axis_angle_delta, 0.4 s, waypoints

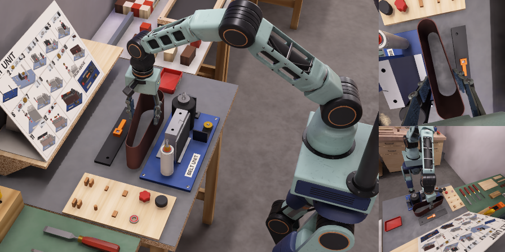R 599 -14 98, 0 0 -100, 100 9 0, 67. Base. Camera 96 1234 1400, 19 -68 -71, -95 -30 3

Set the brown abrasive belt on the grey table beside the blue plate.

position: 0.0 0.0 -0.6; gripper: 5.2
base: 0.0 0.0 0.0
